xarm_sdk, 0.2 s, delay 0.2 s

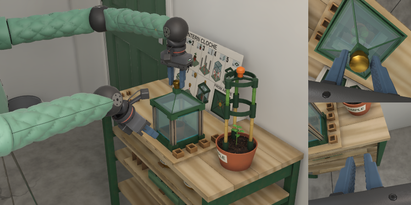R 600 -516 235, 66 14 -74, 21 -98 0, 16. L 790 -241 248, 0 0 -100, -57 82 0, 37. Base. Camera 252 -1645 970, 27 84 -47, 95 -32 -4
right.set_servo_cartesian([600.4, -516.1, 235.0, -180.0, -42.1, 12.2])
right.set_gripper_position(123)
left.set_servo_cartesian([790.2, -240.7, 248.1, 179.8, -0.2, -145.5])
left.set_gripper_position(289)
base.move(0.0, 0.0, 0.0)

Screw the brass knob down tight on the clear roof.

right.set_servo_cartesian([600.3, -516.2, 235.3, -180.1, -42.1, 12.2])
left.set_servo_cartesian([790.2, -240.8, 248.2, 180.0, 0.3, -93.1])
